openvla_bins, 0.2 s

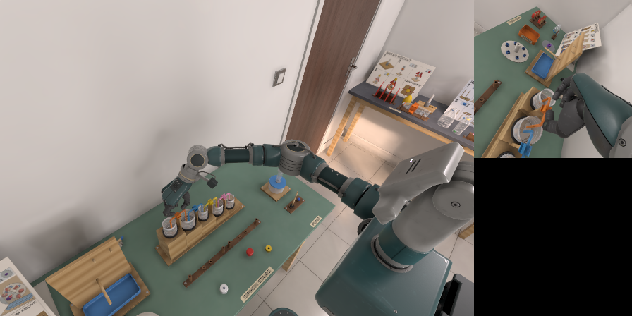R -212 190 889, -9 72 69, -73 43 -54, 11, tips 18 29 110, 17 67 112, 6 43 72, -10 40 64, -21 39 57. Base. Camera 1005, 8 -72 -69

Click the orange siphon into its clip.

143 122 106 126 145 144 170 127 107 132 127 148 131 128 128 129 128 128 129 128 128 129 128 128 128
